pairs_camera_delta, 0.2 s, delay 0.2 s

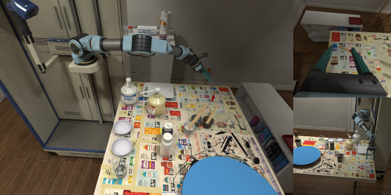R 436 -139 1155, 74 58 34, -14 63 -76, 61. Camera 764, 1 -75 -66

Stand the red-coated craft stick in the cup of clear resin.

position x=+58 y=+76 z=+6 rotation rx=-3.5 ry=+6.2 rz=+1.0
